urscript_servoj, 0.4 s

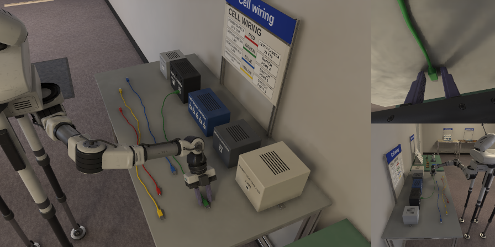R joints 77 100 -106 86 71 -80 102, 706 -450 16, 1 -50 -86, 100 1 0, 30. Torso joints 615. Base. Camera 376 -1055 999, 29 70 -66, 92 -38 0
servoj([1.3422, 1.7402, -1.8542, 1.4980, 1.2307, -1.3889, 1.7824])
rq_move(186)
set_torso([0.615])
set_base([0.000, 0.000, 0.0000])

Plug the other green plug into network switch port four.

rq_move(255)
